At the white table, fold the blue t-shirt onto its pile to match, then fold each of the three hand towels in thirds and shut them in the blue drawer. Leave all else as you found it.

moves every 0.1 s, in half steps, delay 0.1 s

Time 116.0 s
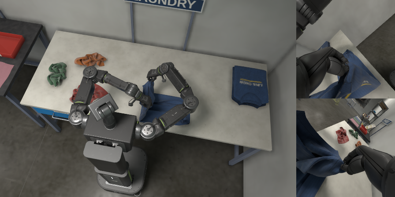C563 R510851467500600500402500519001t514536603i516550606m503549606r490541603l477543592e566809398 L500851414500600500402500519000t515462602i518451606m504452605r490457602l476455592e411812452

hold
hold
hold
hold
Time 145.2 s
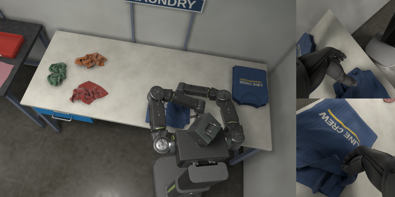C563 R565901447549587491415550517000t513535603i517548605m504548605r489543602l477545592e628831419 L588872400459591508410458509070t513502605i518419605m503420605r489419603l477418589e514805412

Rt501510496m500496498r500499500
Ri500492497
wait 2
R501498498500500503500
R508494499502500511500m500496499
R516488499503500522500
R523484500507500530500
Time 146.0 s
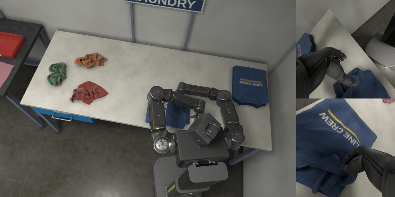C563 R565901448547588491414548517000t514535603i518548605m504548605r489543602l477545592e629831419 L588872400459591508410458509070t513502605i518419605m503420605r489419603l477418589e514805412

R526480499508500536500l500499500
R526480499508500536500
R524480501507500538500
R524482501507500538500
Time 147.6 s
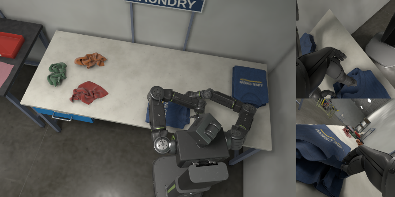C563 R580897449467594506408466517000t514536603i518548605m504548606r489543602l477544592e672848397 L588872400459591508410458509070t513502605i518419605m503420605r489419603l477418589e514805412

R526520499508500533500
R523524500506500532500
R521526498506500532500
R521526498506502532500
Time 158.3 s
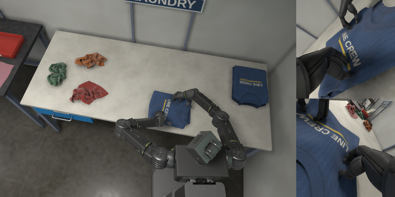C563 R564910455500600500407500536024t512521604i518558604m503558605r489558602l477560592e623845388 L529910417500600500490500401025t512480605i518442605m503442605r490441603l477439592e463833368

Rt501499500r500501500
Rm500501501
R517504498500506500500 L508504506500506500500
R540504497500514500500e550498500 L521504518500516500500t501500500
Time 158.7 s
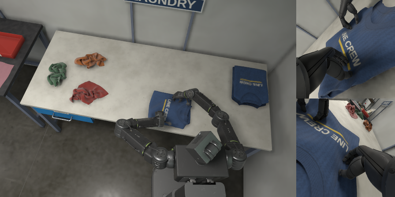C563 R564910455500600500407500536024t513521604i518558605m503558605r489559602l477560592e622845388 L529910417500600500490500401025t512480604i518442605m503442605r490441603l477439592e463833368

R564506495500524500500 L534504528500524500500
R582506494499528502500 L544504535500528500500t501499500m500499500
R587506490499532502500 L548504536500530500500
R587506487499532502500t499498501 L549504534500532500500
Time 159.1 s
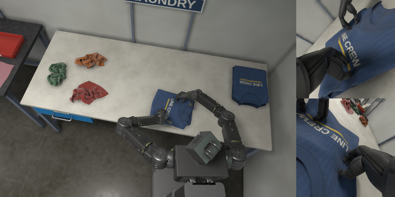C563 R573910455500600500412500547025t513522604i518559605m504559606r489559602l477560592e632845388 L534910421500600499478499402025t512480605i517443605m503442605r490441603l477439592e466832371

R585506483498532499500m499500500 L552504531501532498500t501498500
R584504481498532499500i500499500 L553504529503532500500i500498500
R585506476498532499500t499497500e580484477 L554504528503532500500m500498501
R583506472498532499500m500499499 L555504526500532500500t502498500
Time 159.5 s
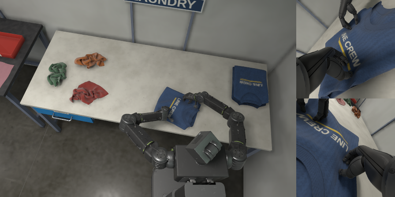C563 R585910453500600501421500561024t513522605i518559605m503559606r489559602l477560592e647843385 L542910426500600500461500408025t512480605i517442605m503442605r490441603l477439592e471831376

R583506469497532500500t499496500 L555504523500532500500e547482537
R581504465497532500500 L556504522500532500500i501498501e548482536
R579504461500532500500 L557504517500532500500
R577506460500532500500i500499500 L558504516500532500500
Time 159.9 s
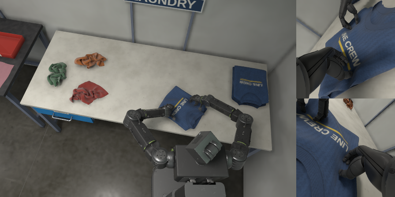C563 R598910449500600500433500574025t512521604i518558605m503558605r489559602l477560592e659841381 L550910430500600500446500416025t513480605i518442605m503442605r490441603l477439592e478829382

R575506456498532499500m501500500 L560504513501532498500
R572504454498532499500 L560504510501532498500
R570504450498532499500m501500501 L560504507501532498500m500499501
R569504447498532499500t500497501i500499500m500500501 L561504505500532500500
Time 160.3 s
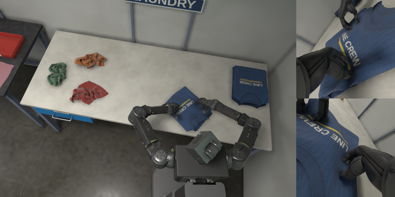C563 R611910441500600500449500586025t512520604i518558605m504558605r489559602l477560592e673840371 L560910433500600500430500428025t513479605i518442605m503442605r490441603l477439592e488825388

R557506453500526500500 L550504503500526500500
R538506469 L533504502
hold
L506506499500504500500i500499500
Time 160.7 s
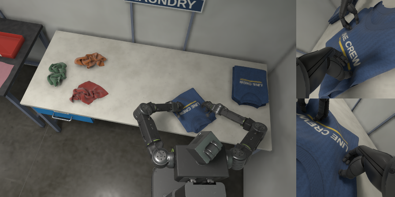C563 R618910436500600501458499591025t513520605i518558605m504558605r489559602l477560592e678841366 L566910434500600500423500436025t513479605i518442606m503442605r490441603l477439592e494823391

hold
Lt500499500
L501504498
Rm499501500
Lt500499499i499498500m499498501
Rt499498500
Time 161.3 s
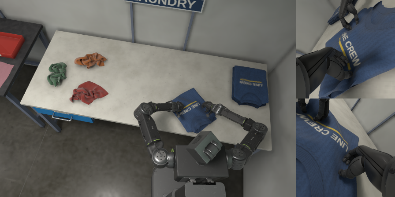C563 R618910436500600501459499591025t513521605i518558605m503558605r489559602l477560592e679841365 L567910434500600500422500437025t513479604i518442605m503442605r490441603l477439592e495822391

Rm500501500
R511504488498506499500 L508504499500504500500t500499500
R526506472498514499500 L527504498500514500500m500498500
R542506454498524499500 L542504497500522500500i501499500e543496512
R553506442500528500500 L554504495502528501500m501498500e549500511
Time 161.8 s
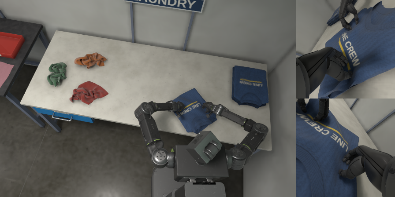C563 R620910434500600500462500593025t512521604i518558605m503558605r489559602l477560592e680841364 L569910434500600500420500440025t512480604i517442605m503442605r490441603l477439592e496822392

R556504435500532500500 L559504491500530500500t501497500i501500500m501500500r500504500l500504500e544514508
R553504432500532500500m501500500 L561504488501532498500t501491499i500504500m500503500r500505500l500506500e541526506
R550504430497532500500 L561504485501532498500t502485496i500507498m500505499e532538501
R545506429497532500500 L558504483501532498500t502486496i500507498m500504499r500503500l500503500
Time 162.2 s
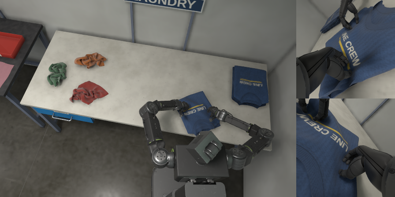C563 R628910425500600501479499598025t512521604i518558605m504558605r489559602l477560592e686840355 L578910433500600500411500454018t513475604i518445605m503444604r490445603l477444592e503822393

R542506427498532499500t500497501 L557502480500532500500t501494499i500503500m500502500r500503500l500503500
R539504424498532499500r500499500 L555502476500532500500t500502501i500500501r500503500
R537504420498532499500 L556500475500532500500t499505502i500498501l500502500
R533504420498532499500 L555502473500532500500m500500501r500502500l500503500
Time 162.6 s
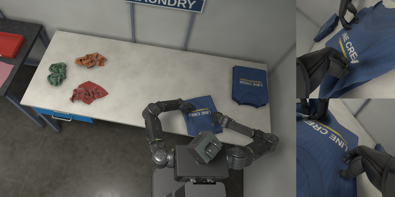C563 R635910414500600500496500600025t513521605i518558605m504558605r489559602l477560592e691839347 L587910430500600500405500470007t514468602i518449604m503448604r490449602l477447592e508828393

R531506418500532500500t499497500i499499500m499500501 L553502472500532500500t499504501i500498501r500502500
R527506418500532500500 L551502468498532499500t499504501
R522504417500532500500 L550502467501532498500
R518504416497532500500e513486470 L549502464501532498500t500503501i500497501
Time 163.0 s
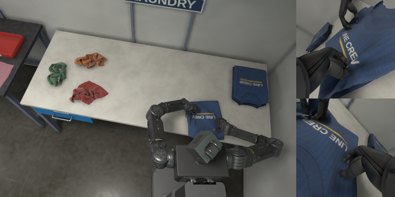C563 R640910401500600501513499599025t513521604i517558606m503558606r489558602l477560592e695837339 L595910426500600500401500487009t513471603i517449604m503449604r490451602l477450592e513833393

R515504416497532500500 L548502463501532498500t500503501
R513506415498532499500i500499499 L546502462500532500500r500501500
R508504426498528499500 L539502464500528500500t500503501
R504504448 L525502474500520500500
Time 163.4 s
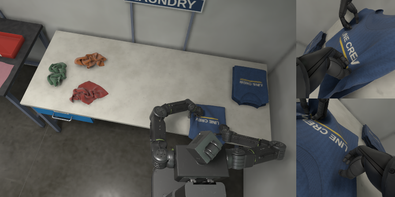C563 R642910389500600501530499595025t513521604i517558605m503558606r489558602l477560592e697835334 L603910421500600500400500504010t513472603i517449604m503449604r490451603l477450592e519837392

Rm500500499
hold
hold
Ri501499500
